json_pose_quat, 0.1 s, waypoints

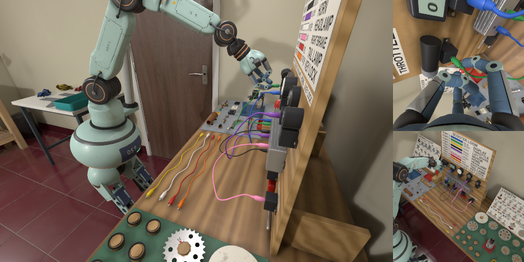R 654 192 1129, 71 18 -68, -71 20 -68, 27, tips 0 28 103, 17 6 142, -16 7 141. Base. Camera 658 -554 1305, -35 80 -48, 92 38 -4
{"arm": {"position": [0.654, 0.192, 1.129], "rotation": [0.354, -0.607, 0.687, -0.183], "gripper": 0.027, "thumb": [0.000, 0.028, 0.103], "index": [0.017, 0.006, 0.142], "middle": [-0.016, 0.007, 0.141]}, "base": [0.000, 0.000, 0.000]}

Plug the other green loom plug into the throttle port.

{"arm": {"position": [0.654, 0.192, 1.128], "rotation": [0.351, -0.607, 0.690, -0.181], "gripper": 0.030, "thumb": [0.000, 0.028, 0.102], "index": [0.019, 0.009, 0.146], "middle": [-0.017, 0.009, 0.145]}}
